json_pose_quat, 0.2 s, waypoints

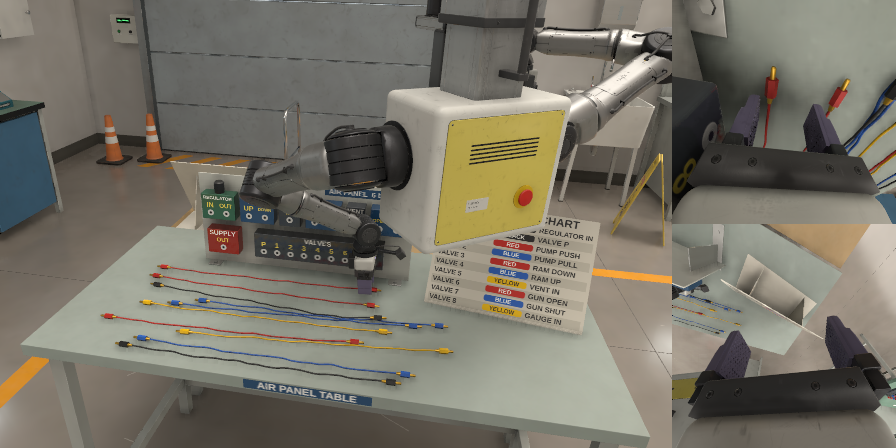R 326 -402 525, 0 0 -100, 0 -100 0, 94. L 349 19 35, -4 -6 -100, -83 56 0, 56. Base. Camera -764 652 828, 82 -39 -43, -42 -91 3
{"right": {"position": [0.326, -0.402, 0.525], "rotation": [0.000, 1.000, -0.001, 0.000], "gripper": 0.094}, "left": {"position": [0.349, 0.019, 0.035], "rotation": [0.032, 0.467, -0.883, 0.015], "gripper": 0.056}, "base": [0.000, 0.000, 0.000]}

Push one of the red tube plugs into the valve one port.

{"left": {"position": [0.350, 0.019, 0.020], "rotation": [0.031, 0.467, -0.883, 0.016], "gripper": 0.059}}
